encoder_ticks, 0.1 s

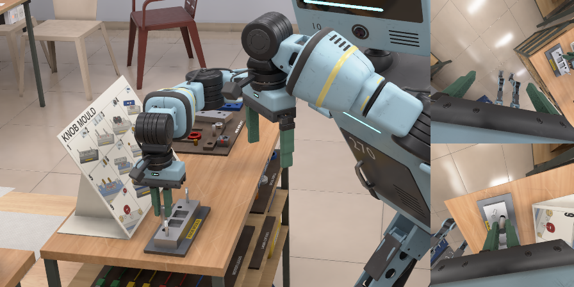R joints 117 25 -84 75 88 -94 1, 602 -147 88, 0 0 -100, 75 -66 0, 15. L joints 149 32 -85 79 -67 115 -126, 508 200 365, 0 0 -100, 0 -100 0, 110. Torso joints 387. Base. Camera 1074 1230 920, -37 -83 -42, -90 43 -5
3379,2327,1088,2899,3045,973,2063,15,3745,2414,1082,2949,1289,3353,609,110,387,0,0,2048

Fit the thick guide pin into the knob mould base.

3375,2329,1088,2901,3042,977,2064,0,3745,2414,1082,2949,1289,3353,610,110,387,0,0,2048
